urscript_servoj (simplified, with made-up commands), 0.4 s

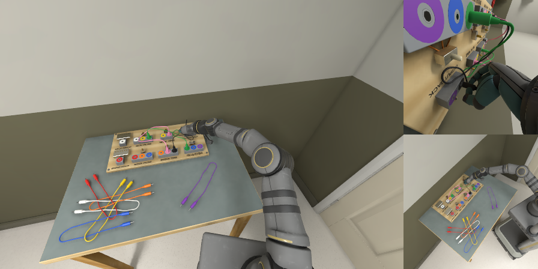R joints 1 67 44 64 31 20 -151, 639 346 49, 75 28 -60, -34 94 1, 1, tips 13 29 89, 16 47 92, 5 38 53. Torso joints 540. Base. Camera 19 171 654, 69 10 -71, 15 -99 0
servoj([0.0217, 1.1714, 0.7650, 1.1114, 0.5409, 0.3438, -2.6270])
rq_move(252)
set_thumb([0.013, 0.029, 0.089])
set_index([0.016, 0.047, 0.092])
set_middle([0.005, 0.038, 0.053])
set_torso([0.540])
set_base([0.000, 0.000, 0.0000])

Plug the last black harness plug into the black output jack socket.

servoj([0.0200, 1.2104, 0.7634, 1.0959, 0.5578, 0.3394, -2.6702])
rq_move(255)
set_thumb([0.018, 0.050, 0.077])
set_index([0.020, 0.027, 0.076])
set_base([0.000, 0.000, -0.0002])
